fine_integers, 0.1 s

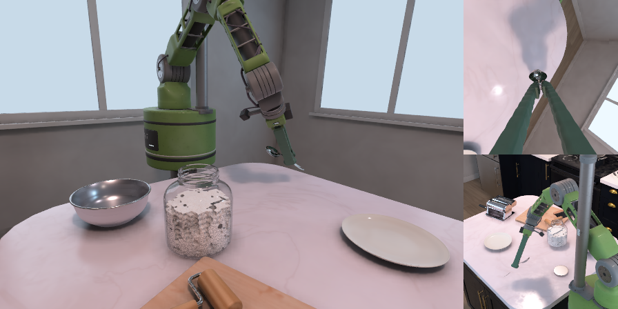R -47 585 103, -64 -17 -75, -53 -61 59, 5. Camera 643 1084 324, -63 -73 -26, -76 65 2
-4723,58515,10307,23547,-10616,-7615,526

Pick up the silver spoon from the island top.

-3592,58176,10558,22703,-12294,-6513,0
